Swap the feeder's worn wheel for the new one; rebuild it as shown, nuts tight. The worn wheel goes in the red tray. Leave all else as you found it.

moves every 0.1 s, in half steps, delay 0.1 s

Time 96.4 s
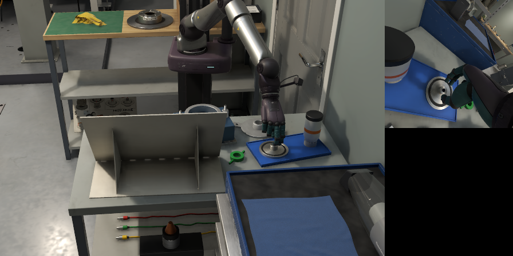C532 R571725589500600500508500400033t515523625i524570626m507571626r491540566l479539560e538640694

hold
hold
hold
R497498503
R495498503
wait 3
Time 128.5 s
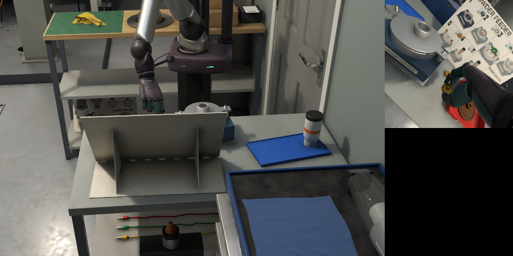C532 R468718622499600500538500408022t515528624i524565625m506565625r490541558l479540553e469617718

R541404478501422498500r499501498l500501498
R559422474500420500500
R574440470500420500500
R580464469501424498500r500502499
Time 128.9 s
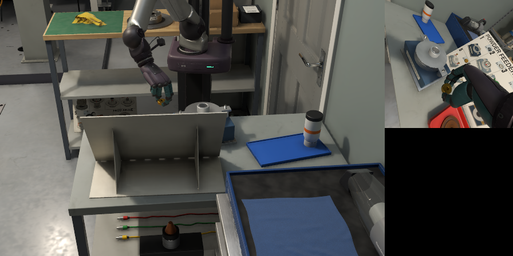C532 R475702617499600500576500435022t515528624i524565625m506565625r490542556l478541551e466620716

R577484468501432498500
R563500473501446498500
R547508479500464500500
R530508487500480500500
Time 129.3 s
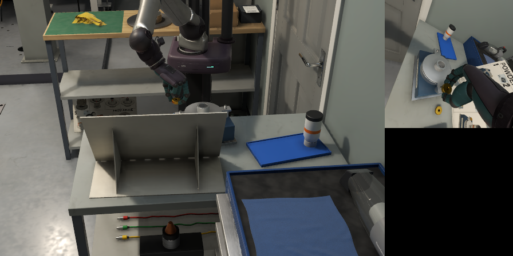C532 R488700612500600500595500468022t515528624i524565625m506565625r490543556l478542551e466628705

hold
R506500500
hold
hold
hold
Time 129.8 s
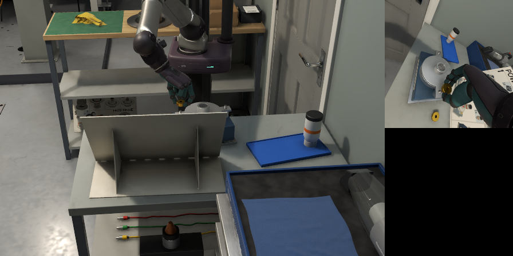C532 R491701610500600500596500474022t515528624i524565625m506565625r490543556l478542551e467631701

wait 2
R498510501t502519494i498490497m500490496
R497520503t502520494
R497528503
R497528503
R499524502
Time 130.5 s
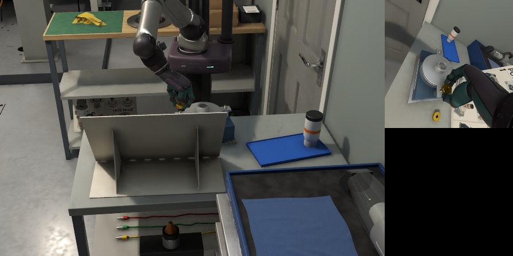C532 R490703611500600500596500473022t516528624i523565625m506565625r490543556l478542551e467632700

R499520502
R499512502500508500500
R499506502500520500500
R499500502500544500500
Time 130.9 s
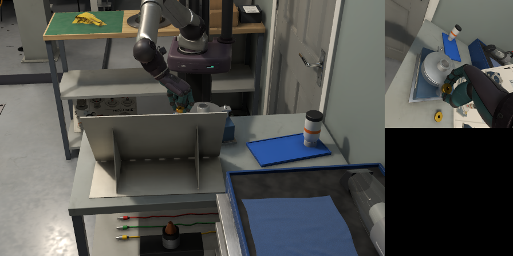C532 R490707611500600500596500473022t516528624i523565625m506565625r490543556l478542551e466633700

R499500502500564500500
R499500502500580500500
R499500502500590500500
R499500502499594502500
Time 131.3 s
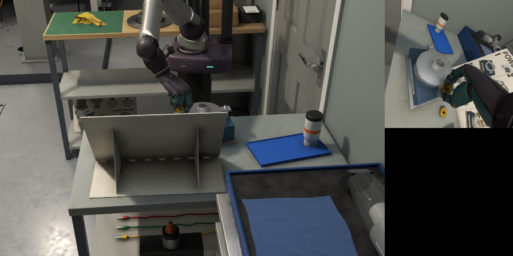C532 R490707611500600501583500444022t515528624i523565625m506565625r490543556l478542551e468626706

R499498502498594501500
R499500502498590501500
R499500502498584501500
R499498502500566500500
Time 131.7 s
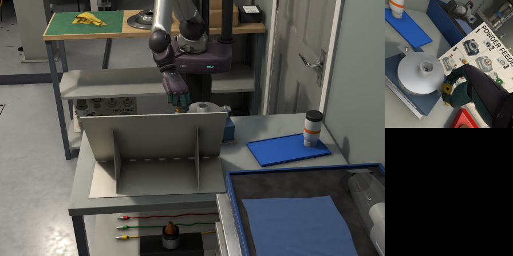C532 R490708611500600500541500409022t515528624i523565625m506565625r490543556l478542551e480616713

R499498502500546500500
R499498502500526500500
hold
hold
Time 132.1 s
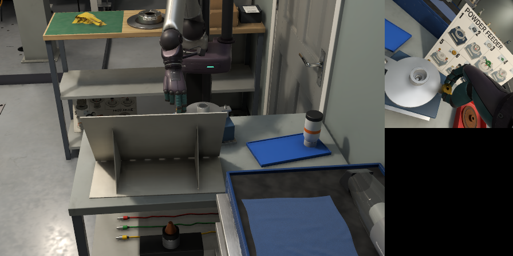C532 R490708611500600500510500400022t515528624i523565625m506565625r490543556l478542551e492612714

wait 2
Rt501510497i499495498m500495498
Rt500499500i500499500m500499500
Rt500498500i500502500m500502500
Rt500496500i500504500m500504500
Rt500493500i500509500m500509500r500499502l500499501
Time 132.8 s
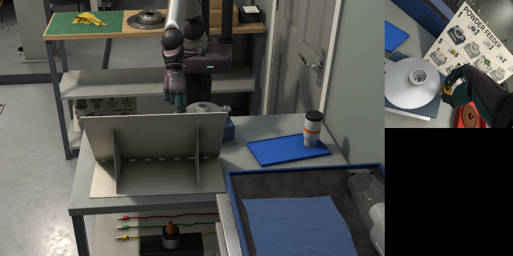C532 R490707610500600500508500400025t515526624i524566625m506566625r490543556l478542551e493612714

Rt500493500i500508500m500509500r500496503l500499504
Rt500496500i500505500m500505500r500499505l500499503
Rr500499504l501499505
R506500491r500501505
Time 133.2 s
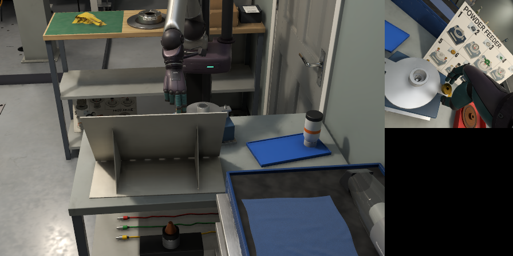C532 R490707611500600500508500400040t515519624i524574625m506575625r490540559l478540554e493612714

R517500474r500499505l500500503
R525500461l500500502
R523500460r500500502
R515498465t500505500r500500501
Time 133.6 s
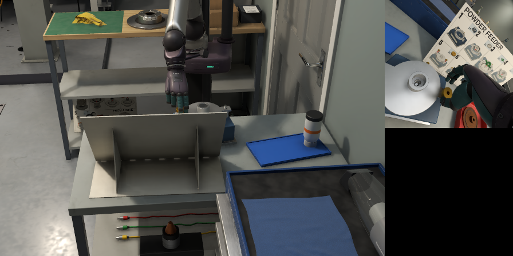C532 R492708607500600501508501400045t515515624i524574625m506575625r490540565l478540558e494614712

R502498468t499510500l501500501
R489498472t497512499
R475498477t496511499
R466498487t494508499
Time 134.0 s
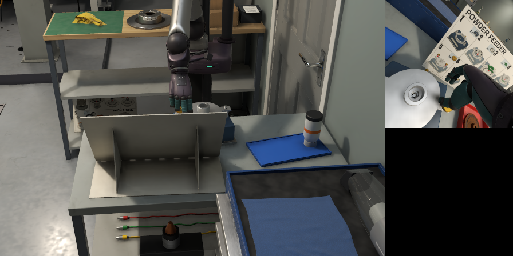C532 R495708601500600501508501400042t519517625i524574625m506575625r490540566l479540559e495616707

R463500499t493503499l500499500
R466500512t493499500
R474502522t495495500
R484500531t497493501
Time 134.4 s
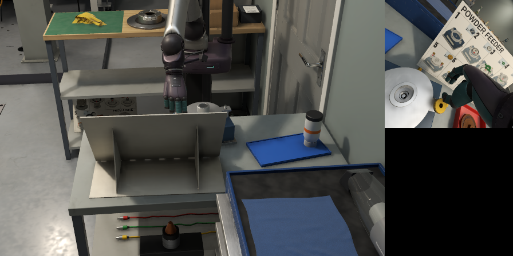C532 R490708600500600500508500400031t514528623i524574625m506575625r490540566l479539559e493617706

R495502534t499491501
R508500533t501488502
R520502528t503486502
R530502520t506488502
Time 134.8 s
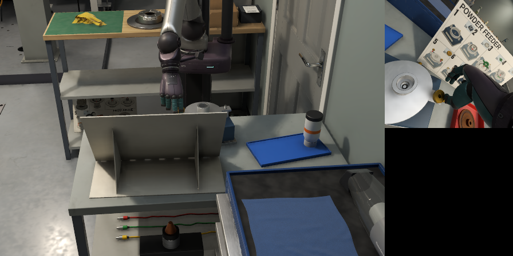C532 R487708604500600500508500400034t508526623i524574625m506575625r490540566l479539559e491615710

R535500507t509492501
R533500494t511498501
R527498482t511504501
R517498475t508508500
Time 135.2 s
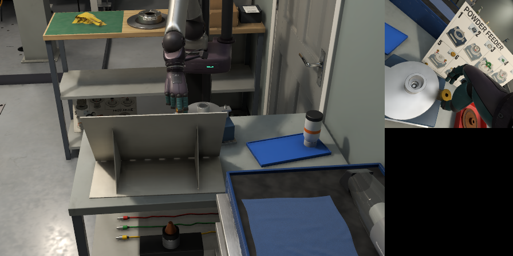C532 R492708606500600500509500400051t512508624i524574625m506575625r490540566l479539559e494614711

R505498472t505512500
R491498473t500511499
R478500480t497509499
R470500488t495506499
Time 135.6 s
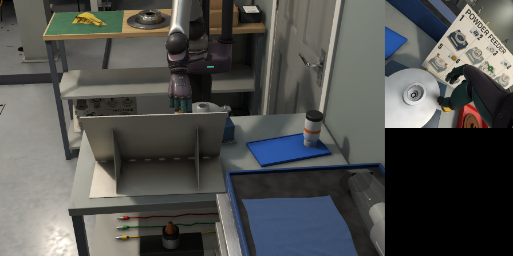C532 R494708601500600500508500400042t522517625i524574625m506575625r490540566l479539559e495616707

R465498499t493503500
R468500510t491500500
R472500521t490496501
R482502530t491493501
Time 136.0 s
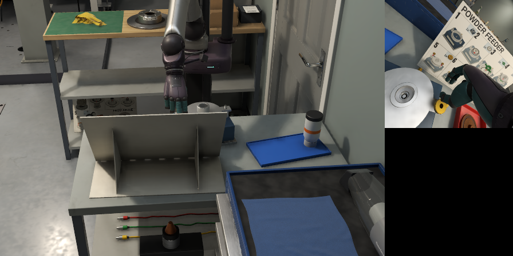C532 R490708599500600500508500400032t520528623i524574625m506575625r490540566l479539559e493617706

R493502535t493489502
R505502535t497486502
R519504530t501485502
R528502520t504487501
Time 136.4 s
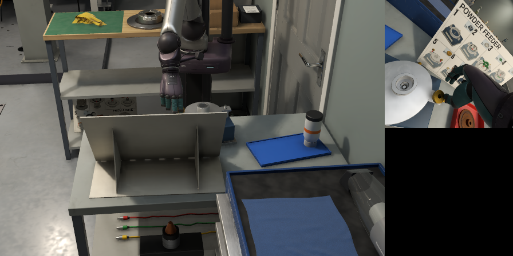C532 R487708604500600500508500400034t508525624i524574625m506575625r490540566l479539559e491615710

R535502507t507492501
R534500496t510497501
R529500485t511503501
R519498476t510508500
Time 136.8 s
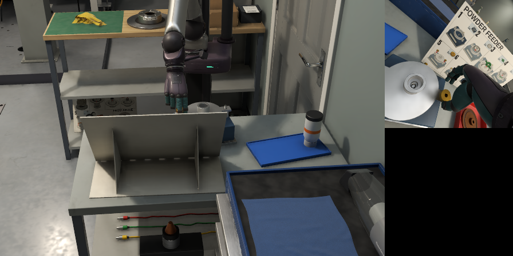C532 R492708606500600500509500400052t509508625i524574625m506575625r490540566l479539559e493615711

R506500470t506512499
R493498473t502514499
R478498480t498512499
R471498490t496508499
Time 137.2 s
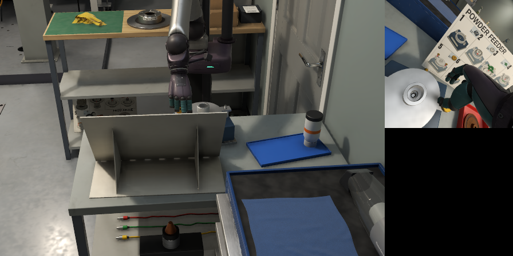C532 R494708601500600500508500400044t521516624i524574625m506575625r490540566l479539559e495617707

R466498497t493506499
R466498510t491502500
R472500522t492498501
R484502531t492494501
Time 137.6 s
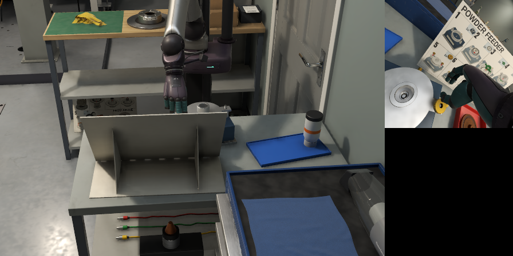C532 R490708600500600500508500400031t519528623i524574625m506575625r490540566l479539559e493618706

R495502536t494490502
R507502535t497486502
R519502530t500484502
R523502531t504485502
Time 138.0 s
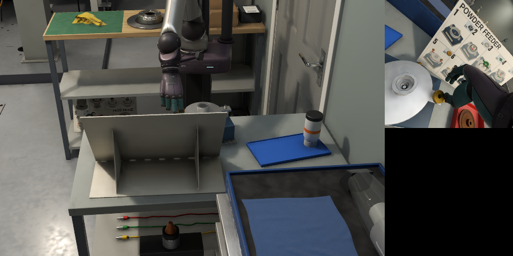C532 R487708604500600500508500400032t509528623i524574625m506575625r490540566l479539559e491615710

R520500536t508490501
R511498538t510496501
Rt505502500
Rt501506500
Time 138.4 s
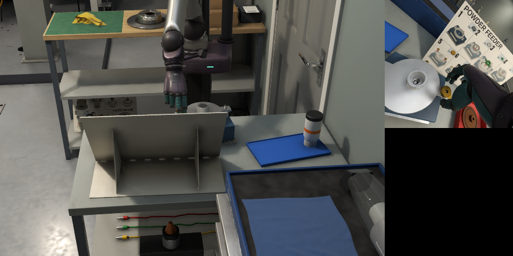C532 R491708609500600500508500400047t514512625i524574625m506575625r490540566l479539559e492613713

hold
Rt499504500
Rt500502500
R488498497
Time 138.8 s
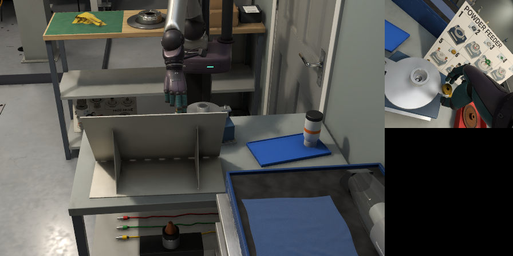C532 R490708611500600500508500400042t515518625i524574625m506575625r490540566l479539559e492612714

R468500488
R472502480
R501502480
R532500481
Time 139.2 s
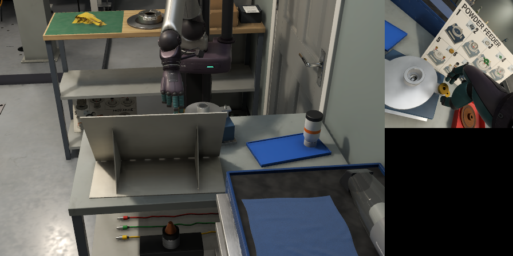C532 R487708609500600500508500400041t515519625i524574625m506575625r490540566l479539559e490614713

R541498486
R537498485t503504500
R530498481
R519500474t506513499
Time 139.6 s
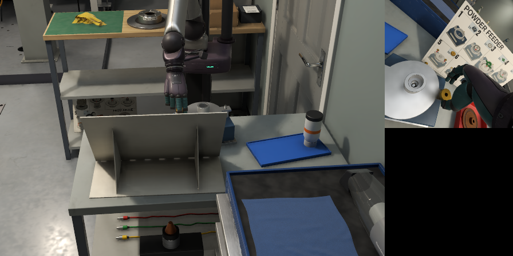C532 R492708606500600501509501400050t510509625i524574625m506575625r490540566l479539559e493615711

R506500469t505517499
R489498470t501518498
R477498477t497514498
R470498490t496507499
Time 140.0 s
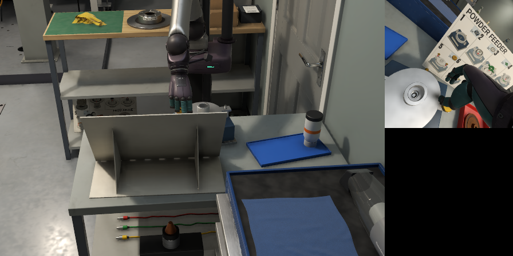C532 R495709601500600500508500400038t520521624i524574625m506575625r490540566l479539559e495617707

R467498500t495502500
R470498511t496498500
R476500521t497495501
R487500528t497492501
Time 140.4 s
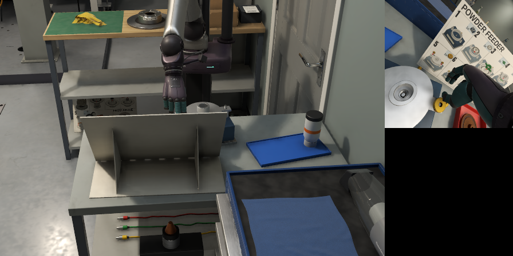C532 R489708600500600500508500400030t516530623i524574625m506575625r490540566l479539559e492618706

R496500532t498490502
R508502533t500486502
R519502530t502484503
R530502520t505484502
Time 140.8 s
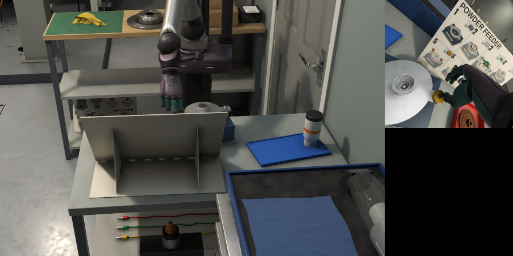C532 R487708604500600500508500400031t510529622i524574625m506575625r490540566l479539559e491616709

R537500508t509488501
R534500495t511495501
R527498482t510502501
R515498475t505506500
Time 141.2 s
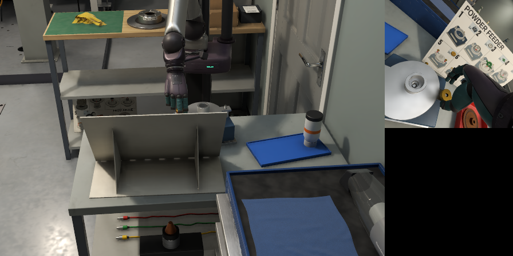C532 R492709606500600500509500400051t514509624i524574625m506575625r490540566l479539559e493615711

R503498472t502508500
R490498475t499509500e506516479
R479498478t496510499e499514481
R472500489t494508499
